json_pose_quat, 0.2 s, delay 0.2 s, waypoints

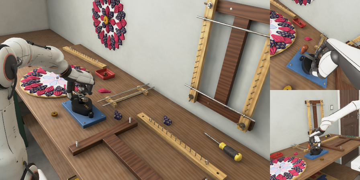R 475 359 877, 2 6 -100, 100 2 2, 10, tips 24 44 154, 25 87 156, 9 64 90, -15 60 80, -31 60 72. Base. Camera 7 -564 1524, 57 65 -50, 77 -64 5
{"arm": {"position": [0.475, 0.359, 0.877], "rotation": [0.012, -0.701, -0.712, -0.028], "gripper": 0.010, "thumb": [0.024, 0.044, 0.154], "index": [0.025, 0.087, 0.156], "middle": [0.009, 0.064, 0.090], "ring": [-0.015, 0.060, 0.080], "little": [-0.031, 0.060, 0.072]}, "base": [0.000, 0.000, 0.000]}

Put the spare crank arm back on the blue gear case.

{"arm": {"position": [0.476, 0.359, 0.874], "gripper": 0.000, "thumb": [0.027, 0.067, 0.143], "index": [0.030, 0.064, 0.143]}}
